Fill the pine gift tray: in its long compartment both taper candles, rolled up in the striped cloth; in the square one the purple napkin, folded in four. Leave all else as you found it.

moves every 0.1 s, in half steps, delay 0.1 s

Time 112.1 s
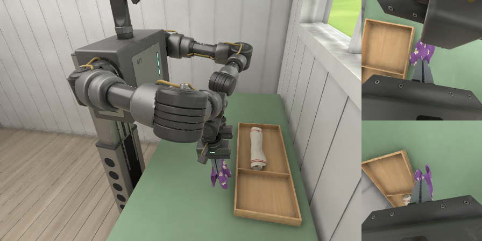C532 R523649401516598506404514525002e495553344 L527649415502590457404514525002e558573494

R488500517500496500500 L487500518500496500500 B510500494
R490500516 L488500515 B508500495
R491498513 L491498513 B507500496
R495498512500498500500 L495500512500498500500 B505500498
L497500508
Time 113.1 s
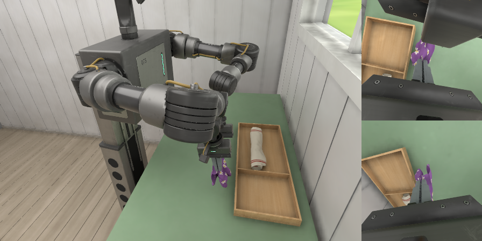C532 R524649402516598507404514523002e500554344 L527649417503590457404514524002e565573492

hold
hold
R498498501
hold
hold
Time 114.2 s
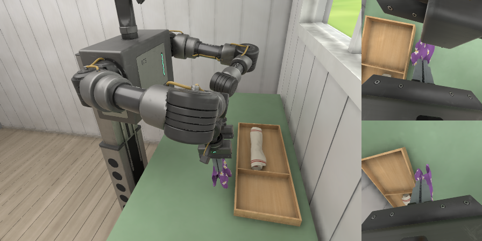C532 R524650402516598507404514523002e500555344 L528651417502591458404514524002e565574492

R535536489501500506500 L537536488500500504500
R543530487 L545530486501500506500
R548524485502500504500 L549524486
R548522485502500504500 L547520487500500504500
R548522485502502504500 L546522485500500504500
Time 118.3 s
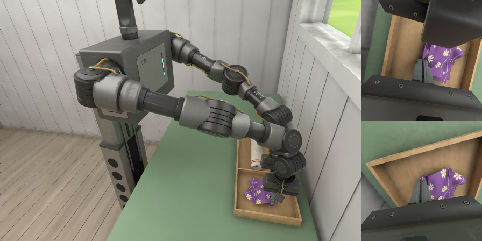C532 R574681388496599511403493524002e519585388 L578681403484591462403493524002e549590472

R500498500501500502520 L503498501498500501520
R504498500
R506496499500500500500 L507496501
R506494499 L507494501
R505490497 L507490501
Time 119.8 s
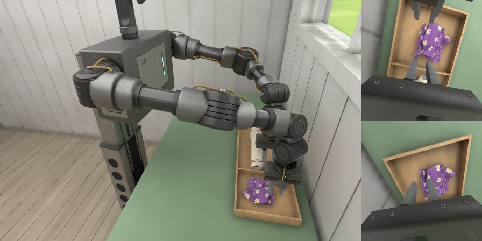C532 R573667388497600507403496524032e518572377 L574662418494594467403502523022e565579495

R474488511492498497500 L441448579516500478500e518452545
R478490509492498497500 L444454584516500483500e514452536
R483490506494500496507 L450456592516500487507e512452537
R488496506 L458464607515504495500e512446550
R490500507498500501500e496498496 L463470617516506501500e510442560
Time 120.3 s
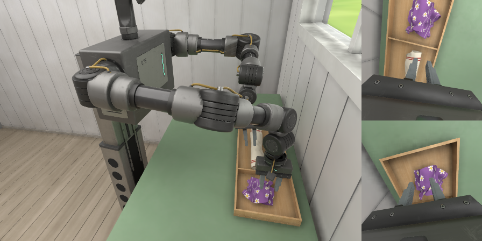C532 R568664390500600501403500524040e516567370 L562651436509597478404514523022e570567508

R494502505e499498503 L467474624517506507500e510446573
R494502505 L467474629516504510518e503442577
R496500504 L468474628516504510500e499442577
R493502504 L468476626516506510500e495454583
R495502503 L467476622516506510500e491464579
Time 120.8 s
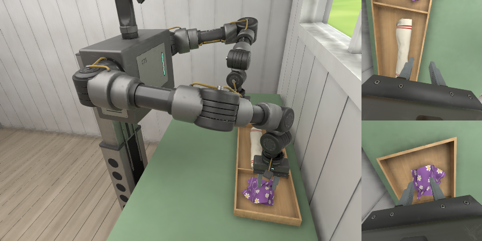C532 R566664391499600500403499524040e516567370 L555643466506599489405509529040e572553526

R496500502 L472476613515506508500e487454572
R497500504 L478482590513504507500e487458554
L483490560508502507500e489474539
R498500501 L490494530e493490517
L496498511504500503500e498498505
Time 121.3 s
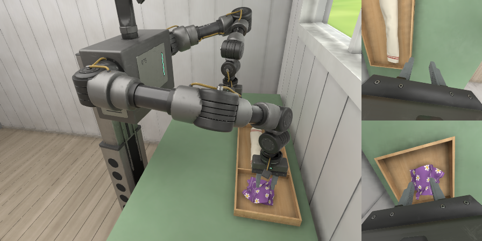C532 R565665392500600500403499524040e516567369 L549638491500600498406500533040e569544543

hold
hold
hold
R500510500500500500508
R501524497499500498500
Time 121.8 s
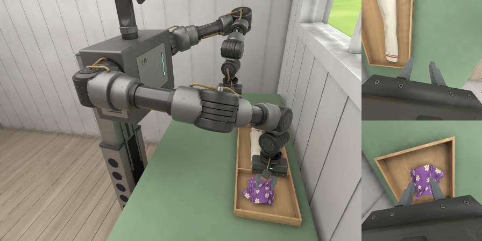C532 R565665392500600500403499524040e516567369 L549638492499600500406500533040e569543543

R503544496
R506556495
R505558497
R502554499
R501542502
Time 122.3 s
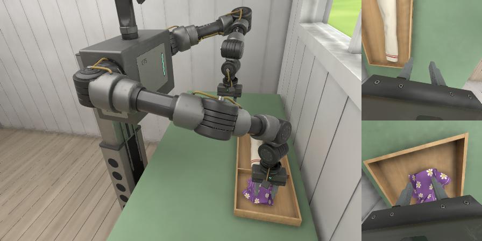C532 R566676391500600500403500524048e516575372 L549638492499600500406499533040e569543543

R500532500
R500518500
R500512500
hold
hold
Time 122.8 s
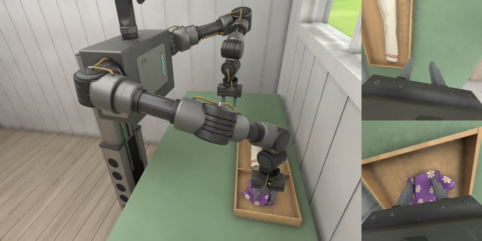C532 R566682391500600500403500524048e516580375 L549638492499600500406499533040e569543543

hold
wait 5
R497502499500500500509
hold
hold
hold
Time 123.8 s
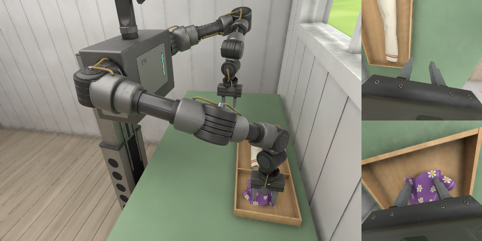C532 R566683391500600500403500524057e516581375 L549638492499600500406499533040e569543543

R500502500500500500506
hold
R501500502500500500505
hold
hold
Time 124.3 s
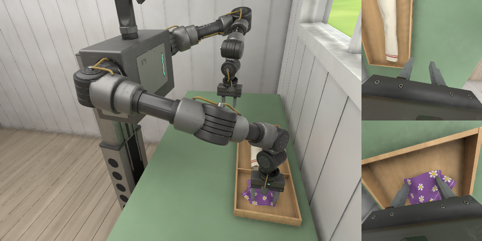C532 R566683391500600500403500524068e516581375 L549638492499600500406499533040e569543543

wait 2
R500490500
R500478500
R501460502
R502452508500500500485
R507452523
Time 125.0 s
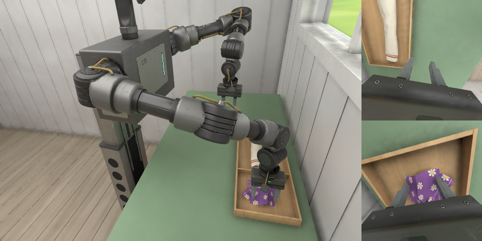C532 R566679392500600500403500524068e516578374 L549638492499600500406499533040e569543543

R512464541500500500476
R516476559
R520484566
R516490554e516494554
R510494538e513494538
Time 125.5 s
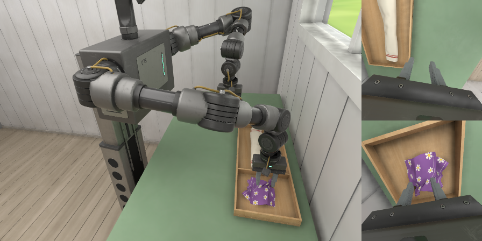C532 R569671402501600500403501524044e519573380 L549638492499600500406499533040e569543543

R505498518
hold
hold
hold
hold
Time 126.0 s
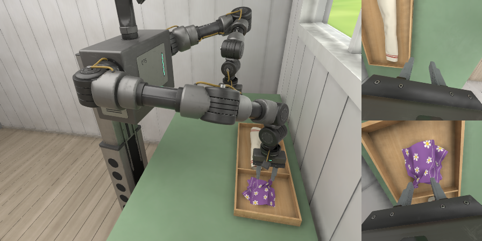C532 R571670407500600500403500524044e520573385 L549638492499600500406499533040e569543543

R500508500
R500518500
R501534502
R503544501
R504548503498500501500
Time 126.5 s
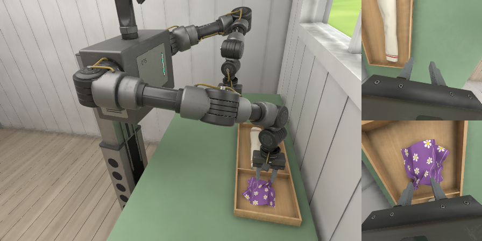C532 R571673407500600500403500524044e520575386 L549638492499600500406499533040e569543543

R501542502
R501530502500500500500
R499520498
R500512500
hold
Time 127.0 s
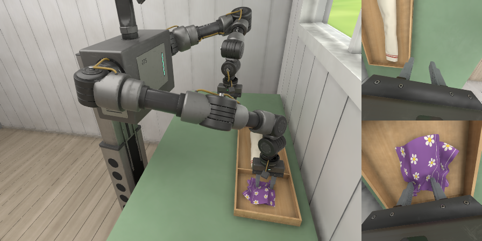C532 R572682407500600500403500524044e520583392 L549638492499600500406499533040e569543543

R500502500
R500502500500500500509
hold
hold
hold
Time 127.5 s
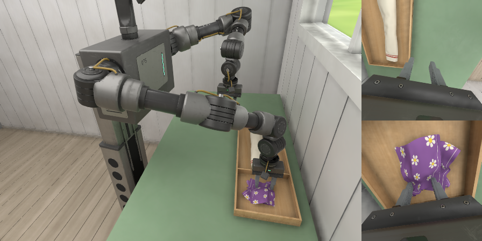C532 R572683408500600500403500524053e520583392 L549638492499600500406499533040e569543543

R498502501500500500507
hold
R498502501500500500505
hold
R500502500
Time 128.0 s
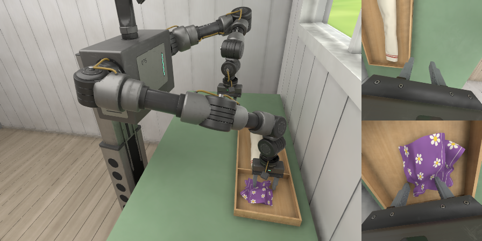C532 R571683408500600500403500524064e520583392 L549638492499600500406499533040e569543543

hold
R500500500
R500492500
R500478500
R497460495
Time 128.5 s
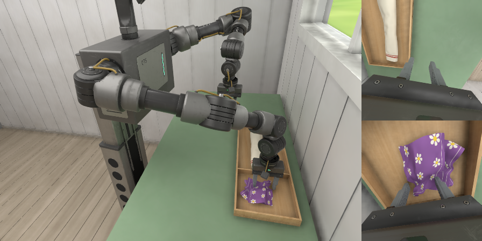C532 R572682408500600500403500524065e520583392 L549638492499600500406499533040e569543543

R495448489
R492442475
R487444466
R489458465
R490472476
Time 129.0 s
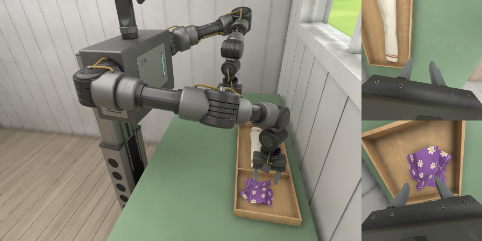C532 R570669403500600500403500524065e519573382 L549638492499600500406499533040e569543543

R495486489
R498494496
hold
hold
hold
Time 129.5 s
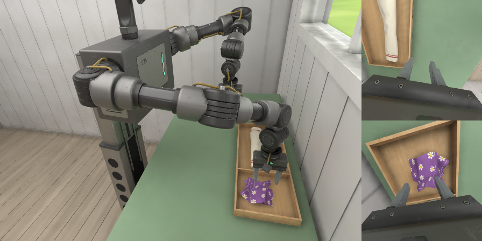C532 R569667400500600500403500524065e519570378 L549638492499600500406499533040e569543543

R496488500
R487474502
R477450503e496454471
R463436503500498500500e490446458
R443432498500494500500e479442441
R420440493501488502500e469452430
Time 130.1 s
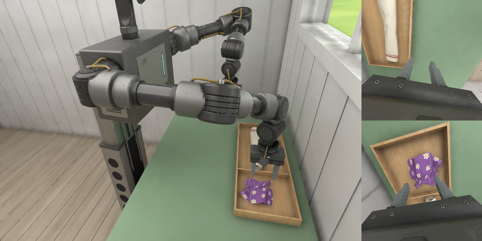C532 R565658401500600500403500524065e517563372 L549638492499600500406499533040e569543543

R403446486501484502500
R395450484501482502500e457448428
R390452482501482502500e456442435
R388454483499482503500e456442444
R393454484501482502500
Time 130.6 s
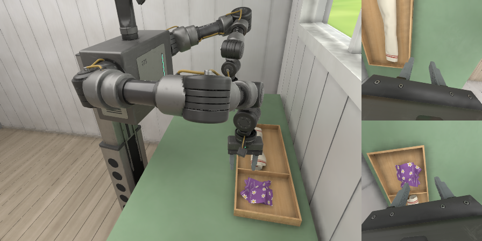C532 R545646399501600500401501513065e508550355 L549638492499600500406499533040e569543543

R398460484501484502500
R419466487501486502500
R445478492499490503500
R473490496
R491498500
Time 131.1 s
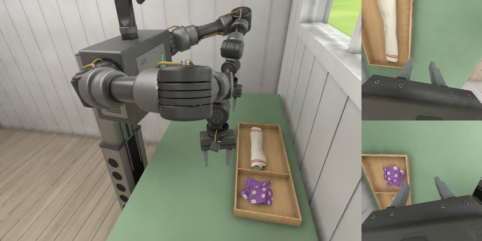C532 R521636395501600500400501499065e498542344 L549638492499600500406499533040e569543543

hold
hold
hold
hold
hold
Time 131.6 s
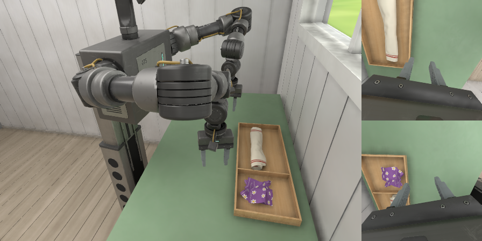C532 R519636395500600500400500498065e498542344 L549638492499600500406499533040e569543543

hold
hold
hold
hold
hold
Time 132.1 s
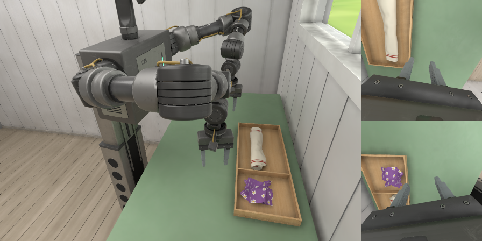C532 R519636395499600500400499498065e498542344 L549638492499600500406499533040e569543543

hold
hold
hold
hold
hold
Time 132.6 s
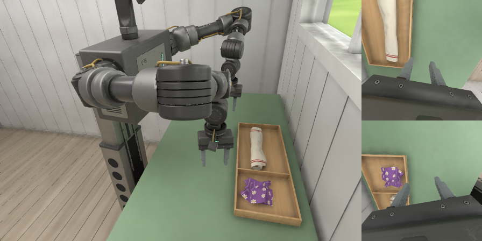C532 R519636395500600500400500498065e498542344 L549638492499600500406499533040e569543543

done
